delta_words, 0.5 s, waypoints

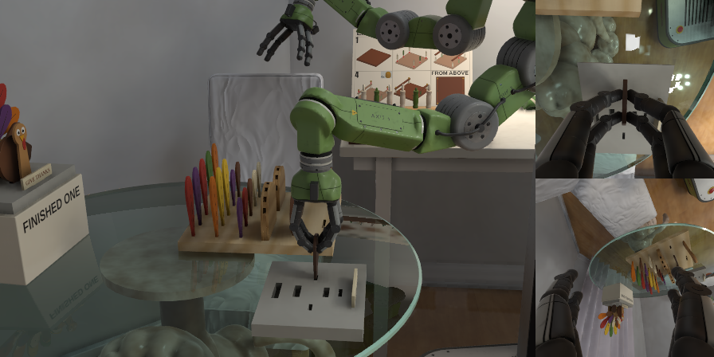R 33 320 1990, -38 83 -41, 73 0 -68, 126, tips 18 -74 147, 18 74 147, -18 74 147, -18 -74 147. L 74 557 1252, -1 100 1, 99 1 -15, 0, tips 18 8 146, 18 -8 146, -18 -9 146, -18 8 146. Base. Camera 651, -1 32 95, 100 3 0

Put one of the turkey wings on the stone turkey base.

R right 0 tipaway 0m500500500 L down 13 tipnear 1 close 1t500487494i500518491m500519491r500482490 B500500500
